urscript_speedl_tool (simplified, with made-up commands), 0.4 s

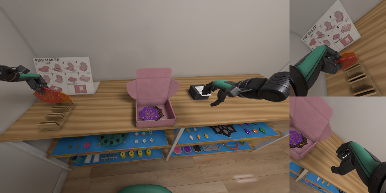R 312 321 344, -4 98 20, -18 -20 96, 52, tips 15 13 124, 21 80 125, 4 81 125, -13 81 122, -27 83 109. L -586 348 439, 0 100 1, 11 1 -99, 1, tips 18 -35 124, 27 -51 125, 4 -52 125, -13 -53 121, -27 -50 110. Base. Head 0 37. Camera 546, 0 67 74, 100 0 0

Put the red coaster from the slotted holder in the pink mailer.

right: speedl(in_tool([0.000, 0.000, 0.000, 0.00, 0.00, 0.00]), a=5)
right: rq_move(116)
right: set_thumb([0.000, 0.000, 0.000])
right: set_index([0.000, 0.000, 0.000])
right: set_middle([0.000, 0.000, 0.000])
right: set_ring([0.000, 0.000, 0.000])
right: set_little([0.000, 0.000, 0.000])
left: speedl(in_tool([0.001, 0.000, -0.025, 0.00, 0.00, 0.00]), a=5)
left: rq_move(255)
left: set_thumb([0.000, 0.000, 0.000])
left: set_index([-0.001, 0.003, -0.001])
left: set_middle([0.000, 0.000, 0.000])
left: set_ring([0.000, 0.000, 0.000])
left: set_little([0.000, 0.000, 0.000])
set_base([0.000, 0.000, 0.000])
set_head([0.00, 0.00])
